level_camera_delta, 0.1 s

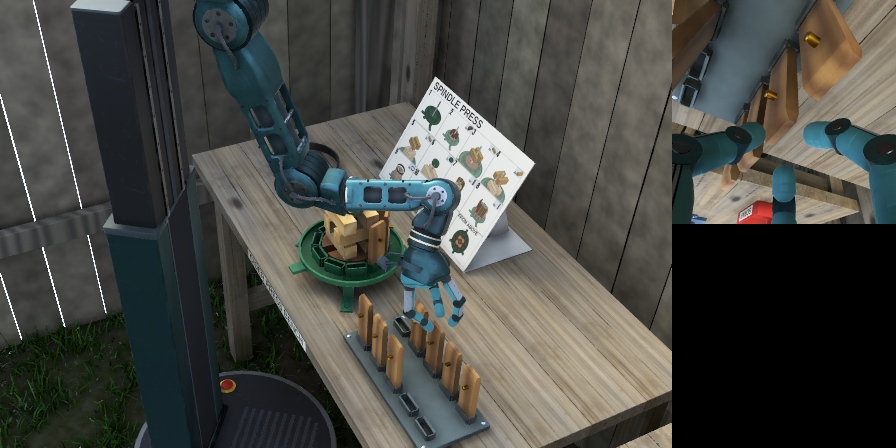R 205 1145 1137, 30 93 -23, 86 -16 48, 34, tips 0 -25 153, 22 13 152, -22 12 152. Base. Camera 1302, 0 63 78, 100 -1 0

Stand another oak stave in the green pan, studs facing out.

R500518500500500500499t500500500i500500501m500500500 B500500500
